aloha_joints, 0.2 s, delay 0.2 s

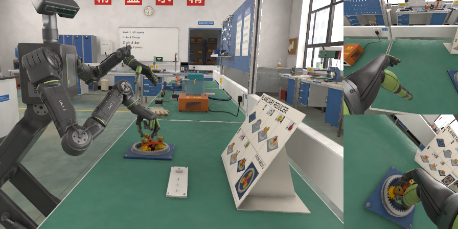R joints 26 23 -37 126 8 -105 50, 435 -133 67, 1 1 -100, 99 -14 0, 31, tips 14 24 124, 24 69 125, 6 70 125, -10 40 63, -22 40 57. L joints 22 69 0 127 74 -73 62, 438 273 253, 12 -53 -84, -98 -22 -1, 96, tips 15 12 123, 21 -106 124, 4 -106 125, -13 -107 122, -28 -104 102. Torso joints 404. Base. Camera 399 -1332 399, 11 97 -20, 99 -11 2
[0.382, 1.204, -0.002, 2.216, 1.292, -1.277, 1.090, 1.00, 0.015, 0.012, 0.123, 0.021, -0.106, 0.124, 0.004, -0.106, 0.125, -0.013, -0.107, 0.122, -0.028, -0.104, 0.102, 0.445, 0.410, -0.643, 2.191, 0.141, -1.827, 0.868, 0.32, 0.014, 0.024, 0.124, 0.024, 0.069, 0.125, 0.006, 0.070, 0.125, -0.010, 0.040, 0.063, -0.022, 0.040, 0.057, 0.404, 0.000, 0.000, 0.000]

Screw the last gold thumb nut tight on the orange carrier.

[0.383, 1.204, -0.002, 2.216, 1.292, -1.277, 1.090, 1.00, 0.015, 0.012, 0.123, 0.021, -0.106, 0.124, 0.004, -0.106, 0.125, -0.013, -0.107, 0.122, -0.028, -0.104, 0.102, 0.460, 0.405, -0.635, 2.202, 0.151, -1.852, 0.863, 0.34, 0.015, 0.021, 0.124, 0.023, 0.073, 0.125, 0.006, 0.073, 0.125, -0.010, 0.040, 0.066, -0.021, 0.040, 0.059, 0.404, 0.000, 0.000, 0.000]
